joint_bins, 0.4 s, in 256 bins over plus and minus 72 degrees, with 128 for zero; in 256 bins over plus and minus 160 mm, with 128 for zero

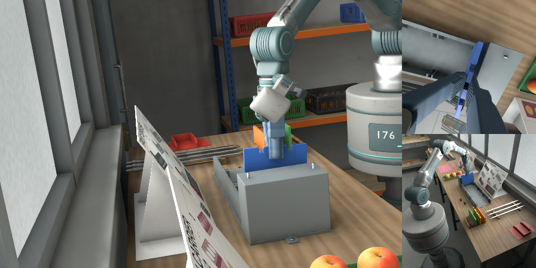R joints 15 52 69 0 55 39, 712 -181 1008, 6 -2 -100, 80 59 4, 8. Torso joints 272. Base. Camera 1727 211 1343, -84 -48 -24, -47 88 -11

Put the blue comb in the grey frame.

129 135 121 130 132 126 0 128 128 128 128
